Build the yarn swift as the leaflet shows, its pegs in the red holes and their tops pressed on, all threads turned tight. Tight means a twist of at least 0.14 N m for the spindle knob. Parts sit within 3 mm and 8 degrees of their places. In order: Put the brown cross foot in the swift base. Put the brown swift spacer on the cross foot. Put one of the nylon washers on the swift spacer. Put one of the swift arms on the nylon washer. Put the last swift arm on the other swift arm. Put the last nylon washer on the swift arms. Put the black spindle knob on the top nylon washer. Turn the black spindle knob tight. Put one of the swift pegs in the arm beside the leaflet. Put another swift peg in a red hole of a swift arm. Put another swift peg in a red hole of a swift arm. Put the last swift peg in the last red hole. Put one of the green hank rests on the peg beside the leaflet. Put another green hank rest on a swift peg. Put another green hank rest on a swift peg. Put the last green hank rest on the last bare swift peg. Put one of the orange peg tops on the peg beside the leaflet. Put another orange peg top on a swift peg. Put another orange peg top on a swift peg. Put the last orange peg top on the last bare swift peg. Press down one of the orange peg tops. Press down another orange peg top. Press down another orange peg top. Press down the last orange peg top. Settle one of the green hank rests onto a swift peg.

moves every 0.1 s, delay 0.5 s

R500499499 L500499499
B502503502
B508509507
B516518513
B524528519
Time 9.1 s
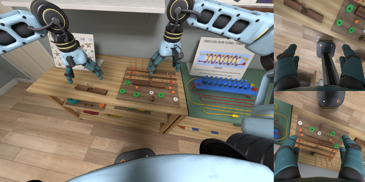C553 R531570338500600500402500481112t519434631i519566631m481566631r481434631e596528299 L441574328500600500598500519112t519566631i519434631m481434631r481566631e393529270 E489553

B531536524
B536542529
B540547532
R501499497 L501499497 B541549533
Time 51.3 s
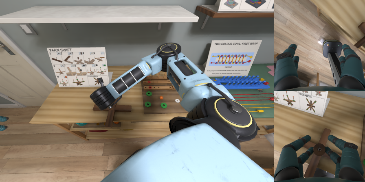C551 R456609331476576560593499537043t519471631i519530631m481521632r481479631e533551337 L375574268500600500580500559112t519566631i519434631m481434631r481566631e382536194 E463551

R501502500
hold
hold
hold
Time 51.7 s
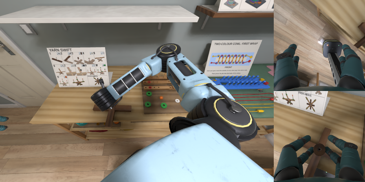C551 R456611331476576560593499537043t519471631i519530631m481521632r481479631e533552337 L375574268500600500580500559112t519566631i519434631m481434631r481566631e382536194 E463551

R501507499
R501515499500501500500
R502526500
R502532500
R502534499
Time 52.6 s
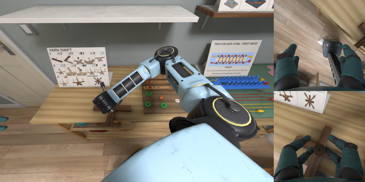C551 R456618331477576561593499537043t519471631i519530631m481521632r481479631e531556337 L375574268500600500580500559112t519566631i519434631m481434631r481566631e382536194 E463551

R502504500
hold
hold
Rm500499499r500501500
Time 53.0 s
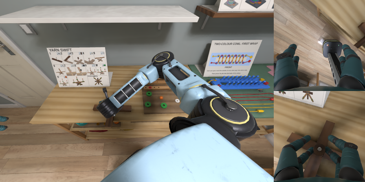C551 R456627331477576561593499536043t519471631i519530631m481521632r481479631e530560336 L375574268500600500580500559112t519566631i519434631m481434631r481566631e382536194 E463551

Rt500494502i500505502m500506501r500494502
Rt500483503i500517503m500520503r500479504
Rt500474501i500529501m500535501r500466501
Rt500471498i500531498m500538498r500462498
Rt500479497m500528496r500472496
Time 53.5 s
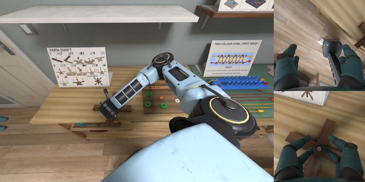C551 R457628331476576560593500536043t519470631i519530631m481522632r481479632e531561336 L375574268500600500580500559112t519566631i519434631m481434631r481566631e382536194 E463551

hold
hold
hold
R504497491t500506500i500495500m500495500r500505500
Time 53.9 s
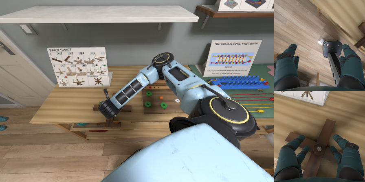C551 R456628331476576560593500536093t519445633i519554634m481551635r481450635e531561336 L375574268500600500580500559112t519566631i519434631m481434631r481566631e382536194 E463551

R507494483t500512500i500489500m500488500r500511500
R510491475t500512500i500489500r500511500e493496499
R513490473t500511499i500490499m500490499r500510499e494497499
R519490473500503499500t500511499i500490499m500490499r500510499
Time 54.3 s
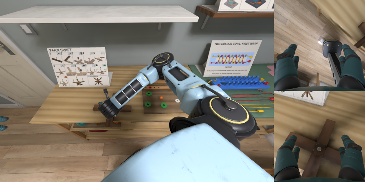C551 R456628331476576560593500536112t519434631i519565631m481565631r481435631e531561336 L375574268500600500580500559112t519566631i519434631m481434631r481566631e382536194 E463551

R526490476499506499500t500512494i500489498m500489497r500511498
R533492482498512499500t500514487i500488491m500488490r500512491e500494501
R539493490498516499500t500516483i500485485m500484484r500515485e502487502
R544495497497520499500t500513486i500484483m500485484r500515483e507484503
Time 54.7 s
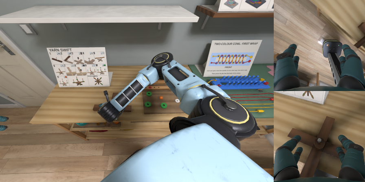C551 R459626324476576560593500537090t519448631i519554631m481553631r481446632e529560336 L375574268500600500580500559112t519566631i519434631m481434631r481566631e382536194 E463551

R547496503497523499500t500509490i500487486m500488487r500512486e518494504
R549497507496524499500t500503496i500491490m500491491r500509490
R549498509496525499500t500502498i500497497m500497497r500503497
R547499512496525499500t500502499i500498498m500498498r500503498
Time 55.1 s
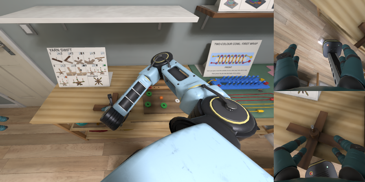C551 R469623317483578561596500527057t519466619i519539624m481538623r481461624e529559336 L375574268500600500580500559112t519566631i519434631m481434631r481566631e382536194 E463551

R544501514496525499500i500497499m500498499r500503499
R542502517496524500500t500506497i500491496m500492496r500509496
R540503519496524500500t500502499i500497499m500497499r500503499
R541504520497524501500t500499500i500501500m500501500r500499500
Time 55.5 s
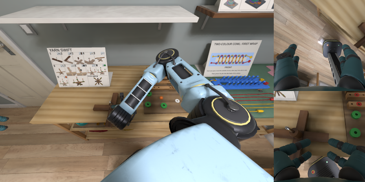C551 R485622319499580560600501501035t519474610i519526610m481525610r481474610e538558338 L375575268500600500580500559112t519566631i519434631m481434631r481566631e382536194 E463551

R541504521497524501500
R543503521497524501500t500498501
R545502521497524502500
R548501521497524502500
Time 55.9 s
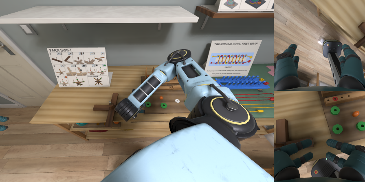C551 R499623324515583554596500473025t519479608i519520608m481521608r481479608e551558338 L375575268500600500580500559112t519566631i519434631m481434631r481566631e382536194 E463551

R551500520497524502500
R553498518497524502500
R555497515497523502500
R556496512498523503500
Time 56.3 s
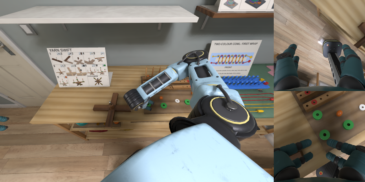C551 R515624332528586543583500445031t519476609i519524609m481524609r481476609e567557334 L375575268500600500580500559112t519566631i519434631m481434631r481566631e382536194 E463551

R557495509498523503500
R558493505499524503500
R558493501499524503500e538496451
R556494500499524503500e531499451
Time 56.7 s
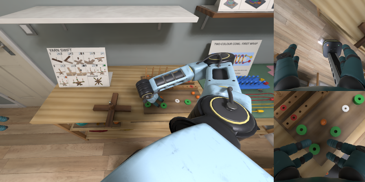C551 R533624338536588530565500424031t519476609i519524609m481524609r481476609e585555324 L375575268500600500580500559112t519566631i519434631m481434631r481566631e382536194 E463551

R554497500499523503500e526500454
R552502504499523503500e519499461
R550507508499523503500e513499470
R546513510499522503500e508502478
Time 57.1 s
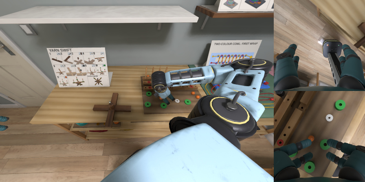C551 R550622339538590520545501411031t519476609i519524609m481524609r481476609e600552309 L375574268500600500580500559112t519566631i519434631m481434631r481566631e382536194 E463551

R540519510500519502500e505501487
R530524507500514502500e501500496
R521527504500509501500e499500502
R511524502
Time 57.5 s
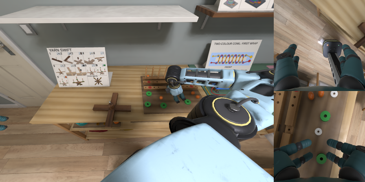C551 R568623341538592508519500402031t519476609i519524609m481524609r481476609e608552295 L375574268500600500580500559112t519566631i519434631m481434631r481566631e382536194 E463551

R505518501
R501510499
R500504499501500500500
hold
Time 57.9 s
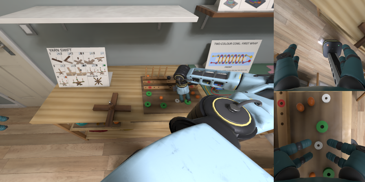C551 R579630343536593500500500400031t519476609i519524609m481524609r481476609e609552292 L374574268500600500580500559112t519566631i519434631m481434631r481566631e382536194 E463551

hold
hold
hold
hold
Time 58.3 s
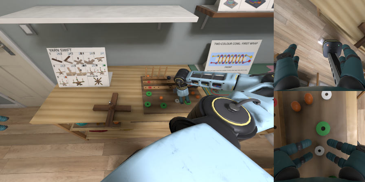C551 R580635344536593500499500400031t519476609i519524609m481524609r481476609e608552293 L375574268500600500580500559112t519566631i519434631m481434631r481566631e382536194 E463551

R499499499
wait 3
R500506499
R500513499
R500517499
R500516499
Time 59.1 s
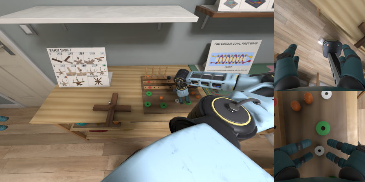C551 R580635344536593500499500400031t519476609i519524609m481524609r481476609e608552293 L375574268500600500580500559112t519566631i519434631m481434631r481566631e382536194 E463551

hold
R500505499
hold
hold
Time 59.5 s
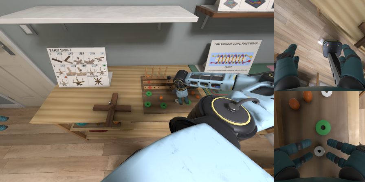C551 R580638344536593500499500400031t519476609i519524609m481524609r481476609e608552295 L375574268500600500580500559112t519566631i519434631m481434631r481566631e382536194 E463551

hold
hold
R500501499
R500504499
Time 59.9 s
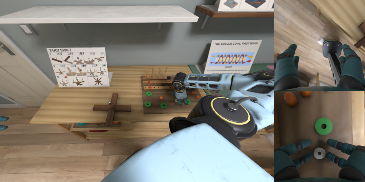C551 R580641344536593500499500400031t519476609i519524609m481524609r481476609e607552296 L375574268500600500580500559112t519566631i519434631m481434631r481566631e382536194 E463551

R500505499
R500506499
hold
R500499499
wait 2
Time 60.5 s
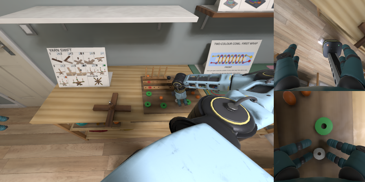C551 R580642344536593500499500400031t519476609i519524609m481524609r481476609e607552297 L375574268500600500580500559112t519566631i519434631m481434631r481566631e382536194 E463551

hold
hold
hold
Rt500505500i500495500m500495500r500505500
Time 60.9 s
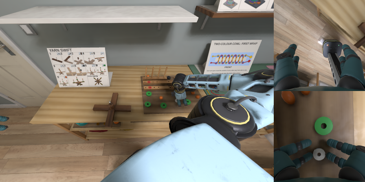C551 R580643344536593500499500400031t519476609i519524609m481524609r481476609e607552297 L374574268500600500580500559112t519566631i519434631m481434631r481566631e382536194 E463551

hold
Rt500505500i500495500m500495500r500505500
R500499499t500505500i500495500m500495500r500505500
Rt500505500i500495500m500495500r500505500
Rt500501500i500499500m500499500r500501500
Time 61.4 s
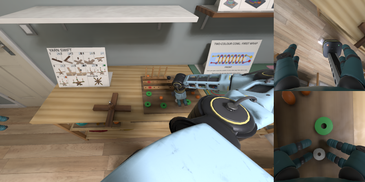C551 R580642344536593500499500400031t519476609i519524609m481524609r481476609e607552297 L375574268500600500580500559112t519566631i519434631m481434631r481566631e382536194 E463551

Rt500502499i500497498m500496498r500504498
Rt500502498i500495497m500494496r500506496
Rt500503498i500495497m500493496r500507496
Rt500502498
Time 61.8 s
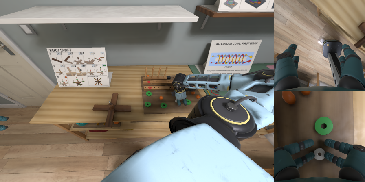C551 R580642344536593500499500400018t519483609i519517609m481518609r481482609e607552297 L375574268500600500580500559112t519566631i519434631m481434631r481566631e382536194 E463551

hold
hold
Ri500498501m500496497r500504497
Rt500500501
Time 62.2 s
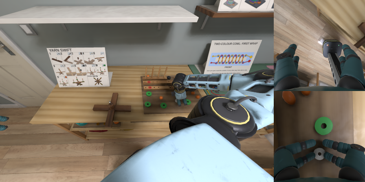C551 R580642344536593500499500400010t519486607i519512607m481518609r481483609e607552297 L375574268500600500580500559112t519566631i519434631m481434631r481566631e382536194 E463551

hold
Ri500498501
Rr500504498
Ri500498501m500497499r500503499
Ri500498501
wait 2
R500494499
R501489499
R501489499i500498501
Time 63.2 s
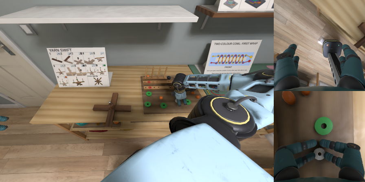C551 R580642344536593500499500400004t519487607i519507608m481518609r481482609e607552297 L375574268500600500580500559112t519566631i519434631m481434631r481566631e382536194 E463551

hold
hold
Ri500498501
hold
Ri500498501
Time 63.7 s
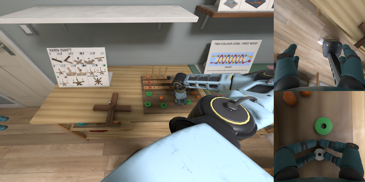C551 R580640344536593500499500400003t519487607i519507608m481517609r481483609e607552295 L375574268500600500580500559112t519566631i519434631m481434631r481566631e382536194 E463551

R499494499
R499484499500499500500
R494471500500495500500
R487458499500489500500
R475453499499484500500e502500495
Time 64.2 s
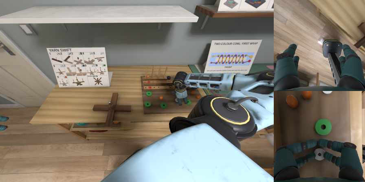C551 R580639344536593500499500400000t519487607i519504610m481517609r481483609e608552295 L375574268500600500580500559112t519566631i519434631m481434631r481566631e382536194 E463551

R463454498499480500500e498503505
R451461499500477500500
R443470499500476500500
R438479499500476500500
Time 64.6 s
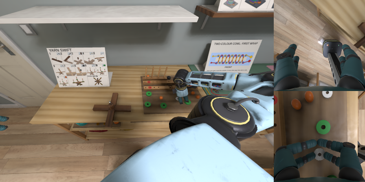C551 R578631344536593502504501400000t519487607i519503610m481517609r481483609e609551293 L375574268500600500580500559112t519566631i519434631m481434631r481566631e382536194 E463551

R435486499500476500500
R433490498500476500500
R432492498499476500500
R432493498499476501500
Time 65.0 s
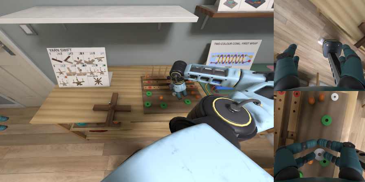C551 R563618344534593511528500404000t519487607i519503610m481517609r481483609e607552297 L374574268500600500580500559112t519566631i519434631m481434631r481566631e382536194 E463551

R432494498500476501500
R432494498500476501500e450497541 Le500500500
R432494498500475501500e447495537
R432493499500475501500
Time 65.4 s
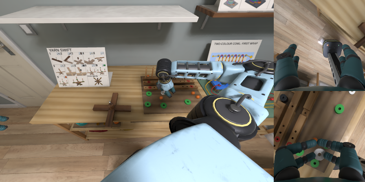C551 R541613344531593520554500416000t519487607i519503610m481517609r481483609e597552313 L375574268500600500580500559112t519566631i519434631m481434631r481566631e382536194 E463551

R432494499500475501500
R432494498500476501500
R432494498500476502500
R432494499500476502500
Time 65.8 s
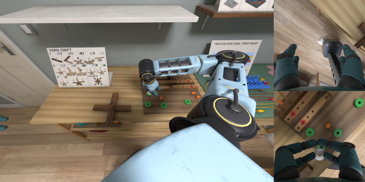C551 R518612344525593527575499434000t519487607i519503610m481517609r481483609e581551328 L375574268500600500580500559112t519566631i519434631m481434631r481566631e382536194 E463551

R432495499500475502500
R432497499501475501500e447496505
R432501499501476502500e447498502
R438507500501479502500e452502499
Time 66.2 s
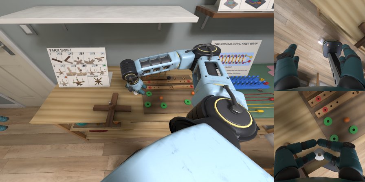C551 R495610344516593532590499457000t519487607i519503610m481517609r481483609e562550336 L375575268500600500580500559112t519566631i519434631m481434631r481566631e382536194 E463551

R450514500500484502500e460505497
R466519500500490501500
R481520500
R493516500
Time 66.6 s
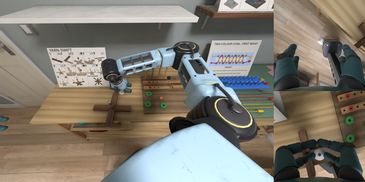C551 R469609344505593535599499487000t519487607i519503610m481517609r481483609e544550338 L375575268500600500580500559112t519566631i519434631m481434631r481566631e382536194 E463551

R499510500
R501504500
hold
hold
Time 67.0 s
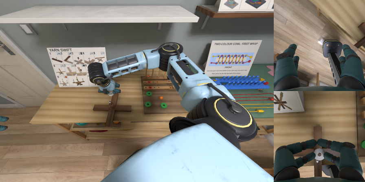C551 R458614344502594535600499498000t519487607i519503610m481517609r481483609e532551337 L375574268500600500580500559112t519566631i519434631m481434631r481566631e383536194 E463551

R501500500500500501500
hold
hold
hold
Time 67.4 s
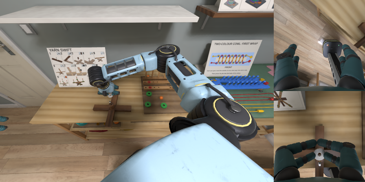C551 R457617344501594535600500499000t519487607i519503610m481517609r481483609e532552337 L375574268500600500580500559112t519566631i519434631m481434631r481566631e382536194 E463551

hold
hold
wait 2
R502499500
hold
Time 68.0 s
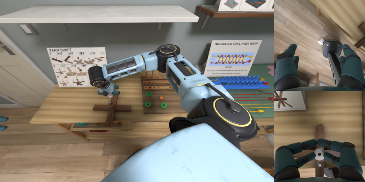C551 R457617344500594535600501499000t519487607i519503610m481517609r481483609e532552337 L375574268500600500580500559112t519566631i519434631m481434631r481566631e382536194 E463551

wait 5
R502499491
R502500483
R501500476
R501500474
R501503479
R501505486
R501505493
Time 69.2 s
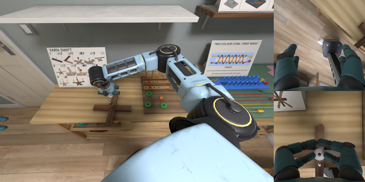C551 R458617343500594535600501499000t519487607i519503610m481517609r481483609e532552337 L375574268500600500580500559112t519566631i519434631m481434631r481566631e382536193 E463551

hold
hold
hold
hold
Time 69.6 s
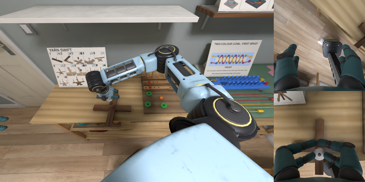C551 R458617335500593536600501499000t519487607i519503610m481517609r481483609e530553337 L375574268500600500580500559112t519566631i519434631m481434631r481566631e382536194 E463551

R501502500
R501504500
R501505500
R501505500
R501505500
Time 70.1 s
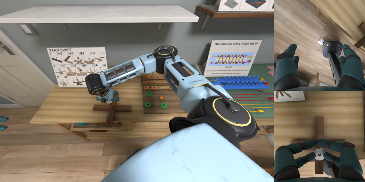C551 R458618334500594535600501499000t519487607i519503610m481517609r481483609e530554337 L375574268500600500580500559112t519566631i519434631m481434631r481566631e382536194 E463551

R501504500
R501503500
hold
hold
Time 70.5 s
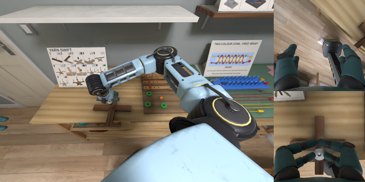C551 R458620334500594535600500499000t519487607i519503610m481517609r481483609e530554337 L375574268500600500580500559112t519566631i519434631m481434631r481566631e382536194 E463551

hold
R502508499
R502516499
R501520499
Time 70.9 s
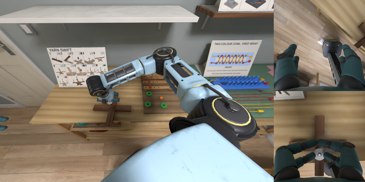C551 R457621334500594535600501499000t519487607i519503610m481517609r481483609e530555337 L375574268500600500580500559112t519566631i519434631m481434631r481566631e382536194 E463551

R501518499
R501511500
hold
hold
R501500499
